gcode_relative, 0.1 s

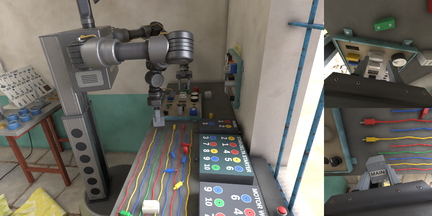R 340 -175 75, 0 0 -100, -7 -100 0, 43. L 555 214 72, -12 -40 -91, 95 -32 2, 51. Base. Camera 312 -1071 555, 5 90 -43, 99 -10 -8

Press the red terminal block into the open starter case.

T1 G91 G1 X14.7 Y19.3 Z17.8 A0.1 B0.0 C-1.0 S32.2
T2 G91 G1 X16.3 Y14.9 Z0.9 A2.5 B-2.7 C-6.5 S61.9
